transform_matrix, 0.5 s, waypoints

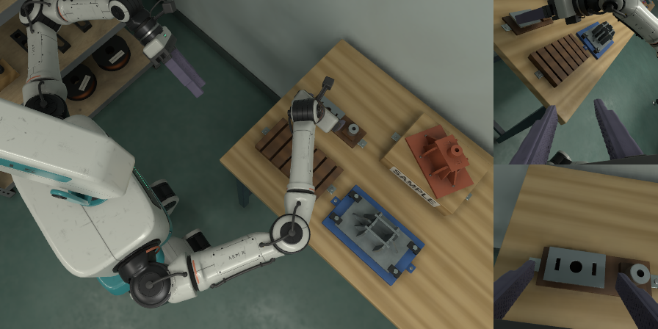R 699 -93 64, 53 9 -84, 17 -98 0, 116. L 400 121 226, 19 -78 -60, -42 -62 66, 53. Base. Camera 225 -338 1155, 16 22 -96, 81 -59 0
right matrix: 0.830 0.174 0.530 0.699 0.149 -0.985 0.090 -0.093 0.538 0.004 -0.843 0.064; gripper: 0.116
left matrix: 0.885 -0.425 0.189 0.400 -0.130 -0.616 -0.777 0.121 0.446 0.663 -0.601 0.226; gripper: 0.053
base: 0.000 0.000 0.000

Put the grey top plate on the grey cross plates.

right matrix: 0.827 0.174 0.535 0.720 0.145 -0.985 0.096 -0.090 0.544 -0.002 -0.839 0.033
left matrix: 0.885 -0.425 0.189 0.400 -0.129 -0.615 -0.778 0.121 0.447 0.664 -0.600 0.225
